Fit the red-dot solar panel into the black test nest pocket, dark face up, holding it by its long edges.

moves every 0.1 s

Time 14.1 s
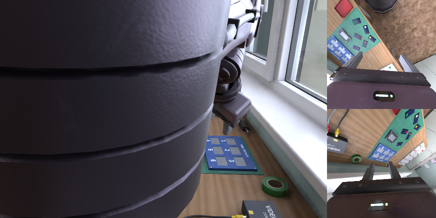C521 R530560384518575564437459566041e490507271 L467542470502600496427505568110e391461469

R488513530524516502500 L493499507498497499500e496497500
R486507527522519505500 L494500507499497499500
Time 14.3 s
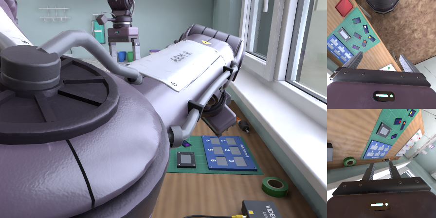C521 R528563390526563573447446565041e485518269 L466542471503600495426506566110e389460469

R485502525521522507500 L494500506
R487498524519523509500 L495500505499498500500
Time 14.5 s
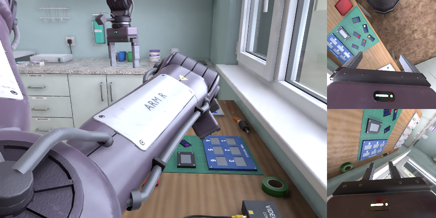C521 R525563396535554577462433564041e479527269 L465542473503600494425506566110e388461470

R489496522517523512500 L497500503
R490496520515523514500 L498500502
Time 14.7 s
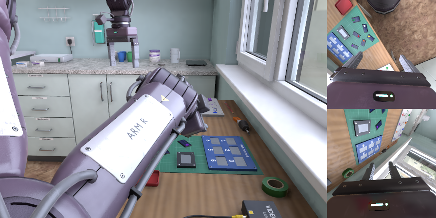C521 R523562401544548576480423560041e475536272 L465542473503600494424507565110e388461470

R491498519512522515500
R492503520509522517500
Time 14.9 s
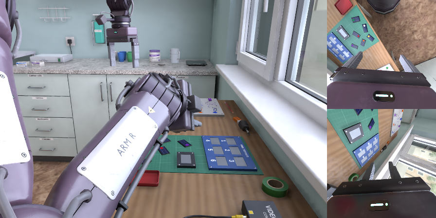C521 R522562404549547573495417556041e472545277 L465542473503600494424507565110e388461470

R493508522506522518500
R492514524502520518500
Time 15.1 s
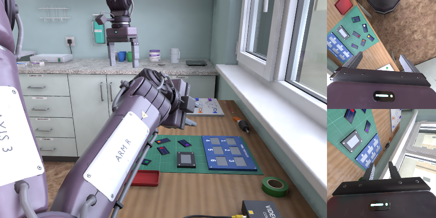C521 R520564411555553565521416550041e470554287 L465542473503600494424507565110e388461470

R489520526498518519500
R487524528493517519500
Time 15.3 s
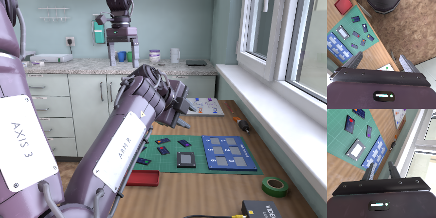C521 R518570417555563556541422548041e469561299 L465542474503600494424507565110e388461470

R485527528489515518500
R483528527486512517500
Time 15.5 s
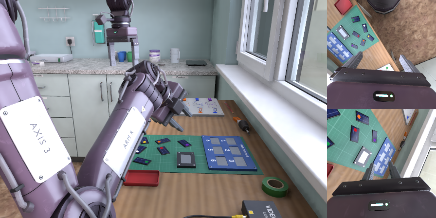C521 R516574422552572547552430549041e468566313 L465542474503600494424507565110e388461470

R482529524483511516500
R481528521481511517500
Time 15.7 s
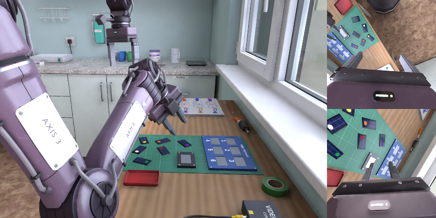C521 R511583429543586528568448552041e467567327 L464542474503600494424507565110e388461470

R480526518481510518500
R480524514483510519500
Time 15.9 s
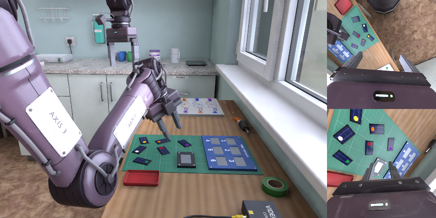C521 R508587432535592516576462553041e464567341 L464542474503600494424507565110e388461470

R481523510487512520500
R483520508492513520500 L499499498
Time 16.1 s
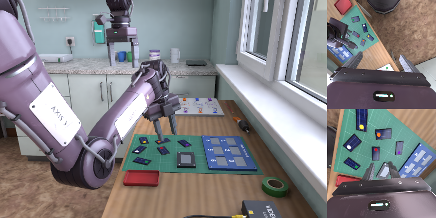C521 R502594435517599502587484547041e461565351 L464542474503600494424507565110e388461470

R487516505497512517500
R492511503500509512500
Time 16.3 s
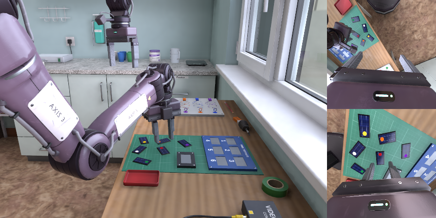C521 R500597437505600499592496539041e458563357 L464542474503600494424507565110e388461470

R496506501501506507500
R498502500501504503500
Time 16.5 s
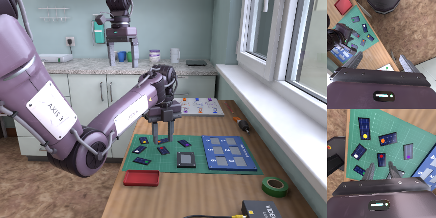C521 R499598437500600500594500535041e457563359 L464542474503600494424507565110e388461470

hold
hold
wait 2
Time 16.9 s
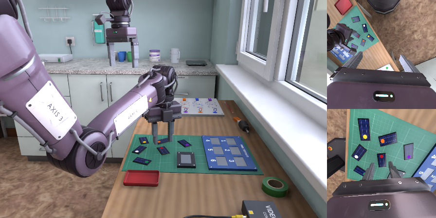C521 R499598437500600500594500535041e456563359 L464542474503600494424507565110e388461470

hold
R501499498 L499499497
hold
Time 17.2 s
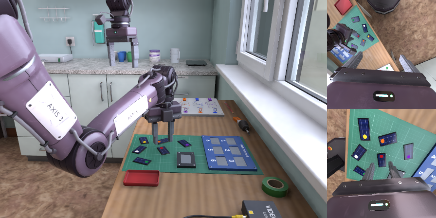C521 R499598437500600500594500535041e457563359 L464542473503600494424507565110e388461470

R500499498
hold
hold
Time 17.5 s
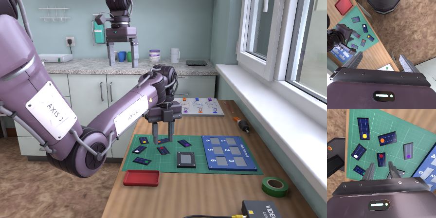C521 R499598437500600500594500535041e457563359 L464542473503600494424507565110e388461470

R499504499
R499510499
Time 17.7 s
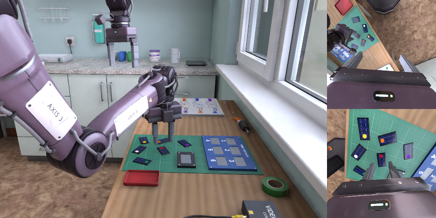C521 R499599437500600500594500535041e456563359 L464542473503600494424507565110e388461470

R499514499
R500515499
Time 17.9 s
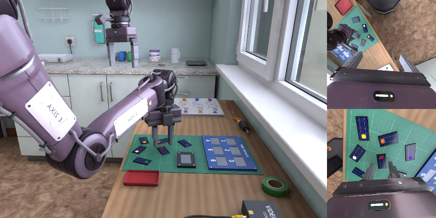C521 R499601437500600500594500535041e456563358 L464542473503600494424507565110e388461470

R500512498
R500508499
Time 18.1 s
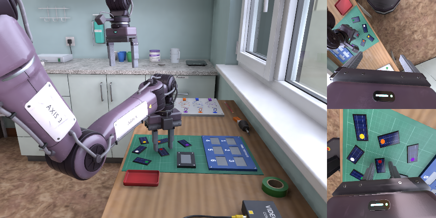C521 R499605437500600500594500535041e456563358 L464542473503600494424507565110e388461470

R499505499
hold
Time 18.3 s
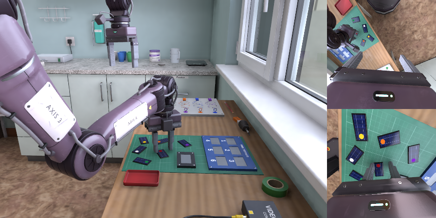C521 R499606437500600500594500535041e456563358 L464542473503600494424507565110e388461470

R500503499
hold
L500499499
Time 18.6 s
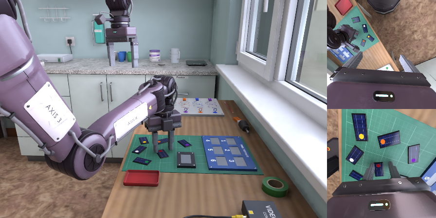C521 R499606437500600500594500535041e456563358 L464542473503600494424507565110e388461470

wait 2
R500499498
R500495498
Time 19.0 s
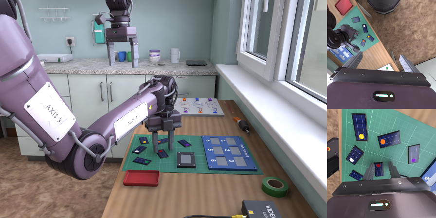C521 R499606437500600500594500535041e456563358 L464542473503600494424507565110e388461470

R500489499
R499485499
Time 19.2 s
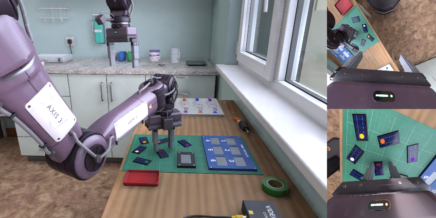C521 R499604437500600500594500535041e456563358 L464542473503600494424507565110e388461470

R499488499
R499493499
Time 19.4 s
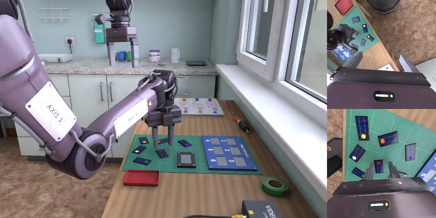C521 R499602437500600500594500535041e456563358 L464542473503600494424507565110e388461470

R500497499
R500498499
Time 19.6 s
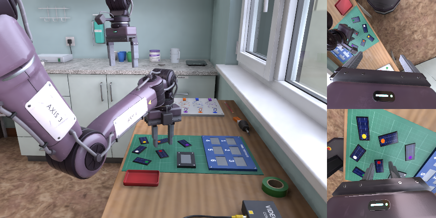C521 R499601437500600500594500535041e456563358 L464542473503600494424507565110e388461470

hold
hold
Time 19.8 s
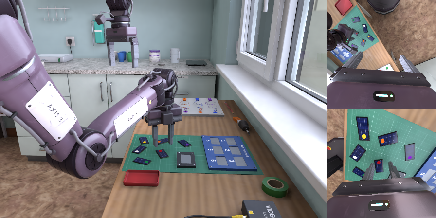C521 R499601437500600500594500535041e456563358 L464542473503600494424507565110e388461470

hold
hold
R499502494
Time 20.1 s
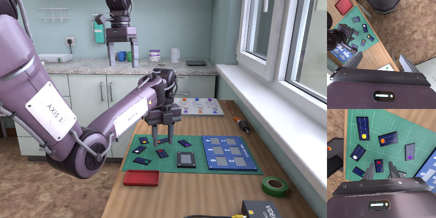C521 R499601437500600500594500535041e456563358 L464542473503600494424507565110e388461470

R498504489
R498508487501501501500
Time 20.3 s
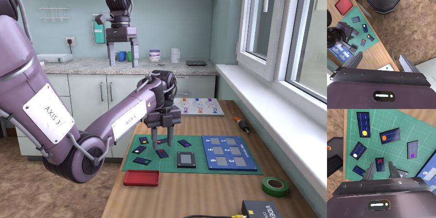C521 R499602434500600500594500535041e456564357 L464542473503600494424507565110e388461470

R498511488
R499511492500501500500
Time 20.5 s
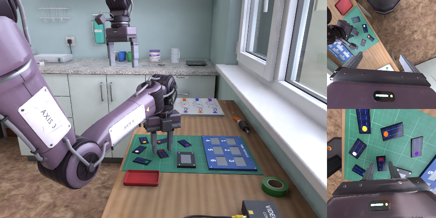C521 R498605432500600501594500534041e454565354 L464542473503600494424507565110e388461470

R500508497
R499505499
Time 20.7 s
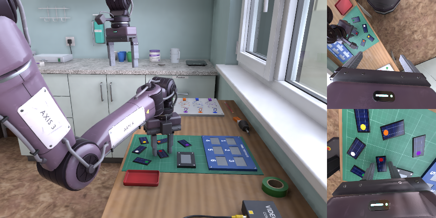C521 R498607432500600500594500533041e454566354 L464542473503600494424507565110e388461470

R499502499
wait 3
R500499499
hold
R499499499500500500487
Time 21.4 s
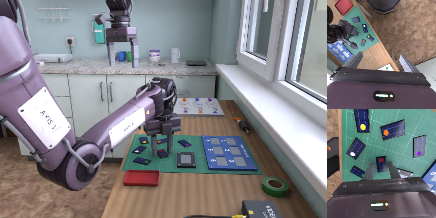C521 R498607432500600500594500533041e454566354 L464542473503600494424507565110e388461470

R499499499
hold
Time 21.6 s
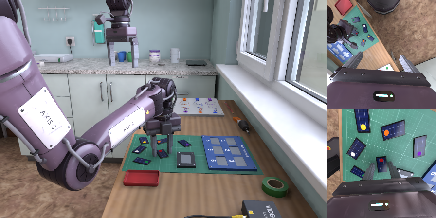C521 R498607432500600500594500533035e454566354 L464542473503600494424507565110e388461470

hold
hold
hold
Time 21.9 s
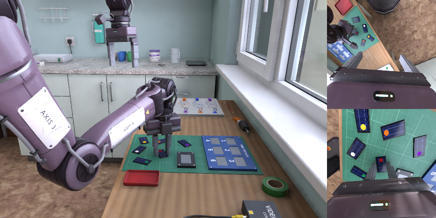C521 R498607432500600500594500533030e454566354 L464542473503600494424507565110e388461470

R500497499
R500494499
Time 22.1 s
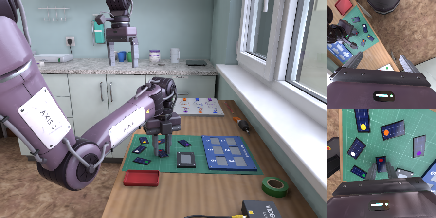C521 R498606432500600500594500533030e454566354 L464542473503600494424507565110e388461470

R500491499
R500489499
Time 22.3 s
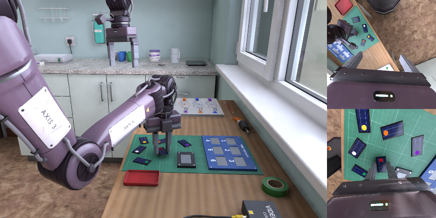C521 R498604432500600500594500533030e454566354 L464542473503600494424507565110e388461470

R501486498500501500500
R505485496500503500500
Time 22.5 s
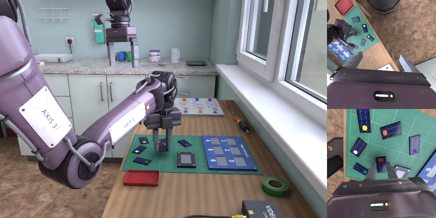C521 R499602432500600500595500533030e455565354 L464542473503600494424507565110e388461470

R516487490500509500500
R526489484500515500500
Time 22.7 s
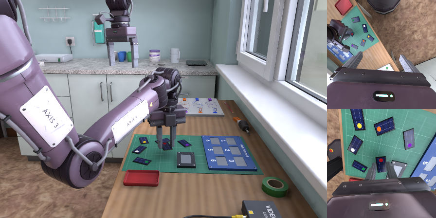C521 R503598429500600500597500524030e456565354 L464542473503600494424507565110e388461470

R531493482500519500500
R530499482500519500500
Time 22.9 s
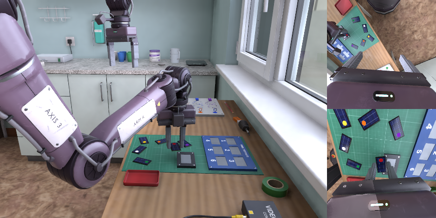C521 R510597425500600500600500509030e459565353 L464542473503600494424507565110e388461470

R525507485500515500500
R518512488500511500500
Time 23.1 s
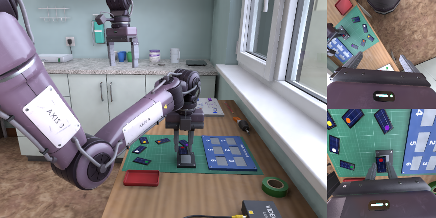C521 R516600422499600500600501498030e461564353 L464542473503600494424507565110e388461470

R509510493500506500500
R502506498
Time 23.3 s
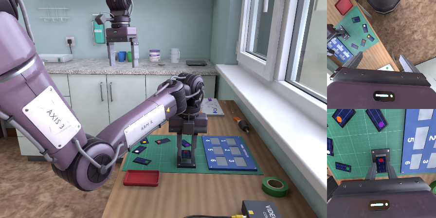C521 R517602421499600500600501495030e461564352 L464542473503600494424507565110e388461470

hold
R499500499
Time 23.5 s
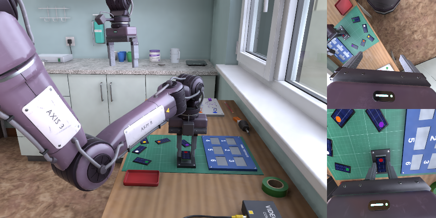C521 R517602422499600500600501495030e461564352 L464542473503600494424507565110e388461470

hold
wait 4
R499499500
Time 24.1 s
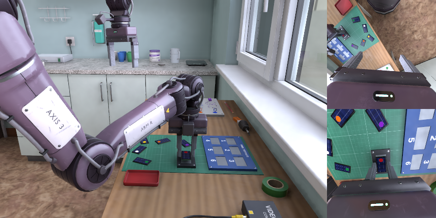C521 R517602421499600500600501495030e461565352 L464542473503600494424507565110e388461470

hold
hold
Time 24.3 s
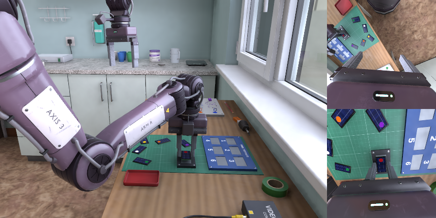C521 R517602422499600500600501495030e461565352 L464542473503600494424507565110e388461470

hold
R499501499
R500503498500501499500
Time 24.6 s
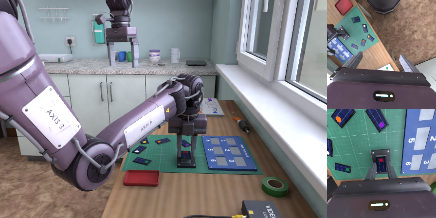C521 R517602422499600500600501495030e461565352 L464542473503600494424507565110e388461470

R500504498
R500504499
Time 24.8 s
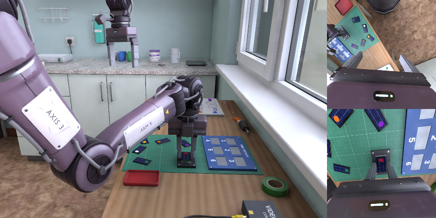C521 R517603421500600500600500494030e461565351 L464542473503600494424507565110e388461470

R499503499
R499502499
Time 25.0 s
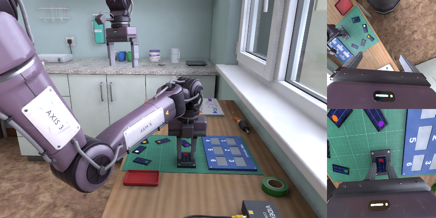C521 R517604422500600500600500494030e461565351 L464542473503600494424507565110e388461470

R500501499
R500501499
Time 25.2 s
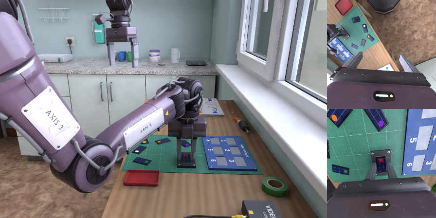C521 R517605422500600500600500494030e461565351 L464542473503600494424507565110e388461470

hold
hold
R500498499
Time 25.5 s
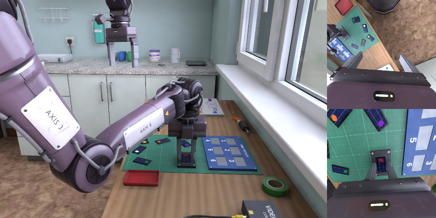C521 R517605422500600500600500494030e461565351 L464542473503600494424507565110e388461470

R500497499
R499496499
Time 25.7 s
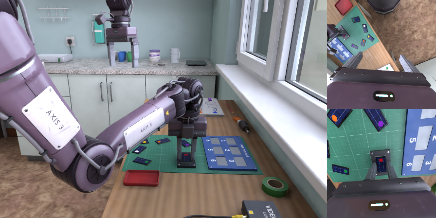C521 R517604422500600500600500494030e461565351 L464542473503600494424507565110e388461470

R499498499
R499500499
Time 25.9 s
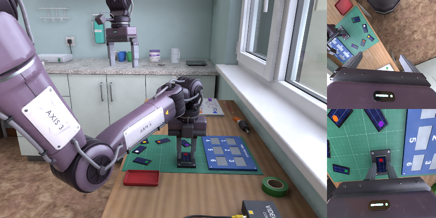C521 R517604422500600500600500494030e461565351 L464542473503600494424507565110e388461470

R500502499
R500502499
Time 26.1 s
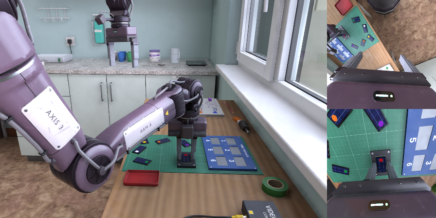C521 R517604422500600500600500494030e461565351 L464542473503600494424507565110e388461470

R499501499
R499501499
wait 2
